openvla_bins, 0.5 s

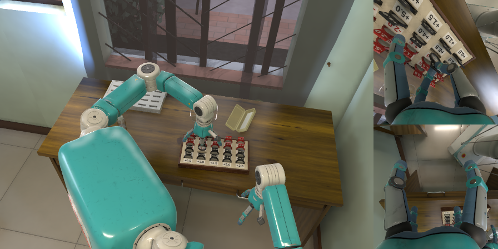R 236 289 1104, 0 67 75, -53 -63 56, 126, tips 0 -73 123, 72 0 123, 0 72 123, -72 0 123. L 66 75 1408, -1 67 75, -12 74 -66, 0, tips 0 6 124, 75 0 122, 0 -7 124, -76 0 121. Base. Camera 1197, 0 -67 -75

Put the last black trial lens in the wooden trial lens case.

128 128 128 128 128 128 255 128 128 128 128 128 128 128 128 128 128 128 128 128 132 132 128 128 128 0 128 128 128 128 128 128 128 128 128 128 128 128 128 128 128
